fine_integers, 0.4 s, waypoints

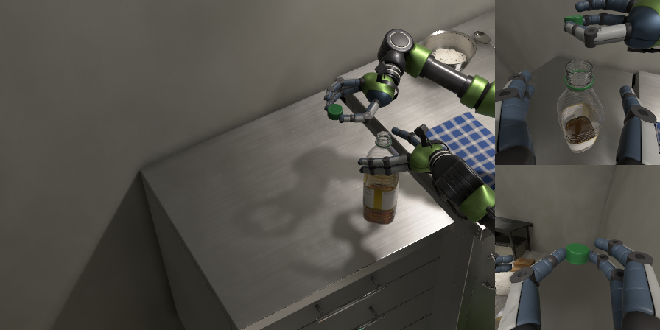R 713 -124 298, 64 77 0, 74 -62 25, 35, tips 0 -25 145, 12 33 147, -12 21 151. L 603 -88 232, 92 -28 -27, -32 -94 -11, 126, tips 0 75 145, 12 -74 146, -12 -73 146. Camera 406 1217 1609, 26 -63 -73, -95 -29 -8
71279,-12360,29840,-16571,-10517,-18669,3462,0,-2458,14487,1152,3339,14661,-1152,2088,15065,60292,-8796,23232,23752,-4928,18283,12610,0,7504,14533,1152,-7440,14631,-1151,-7337,14649

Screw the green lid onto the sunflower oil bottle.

61863,-11667,31508,-16189,-10714,-18464,1971,0,-1314,14188,1152,3357,14679,-1152,282,14504,53593,-7457,15712,21225,-2784,20752,12610,0,7501,14524,1151,-7431,14641,-1151,-7407,14640
